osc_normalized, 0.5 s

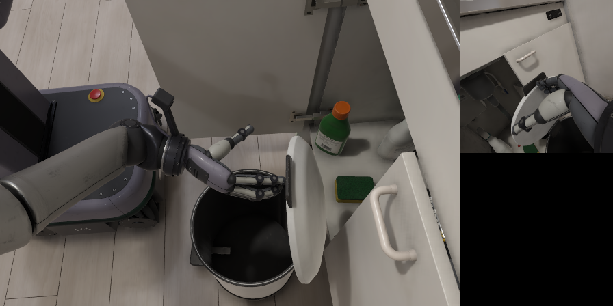R 511 -259 592, 90 36 -24, 37 -93 0, 81, tips 13 -10 103, 18 89 104, 3 90 105, -11 90 102. Camera 484 -493 1081, -4 45 -89, 100 -6 -8

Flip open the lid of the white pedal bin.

[0.317, -0.036, 0.035, 0.005, -0.046, -0.043, -1.00, 0.000, 0.000, 0.000, 0.000, 0.000, 0.000, 0.000, 0.000, 0.000, 0.000, 0.000, 0.000]
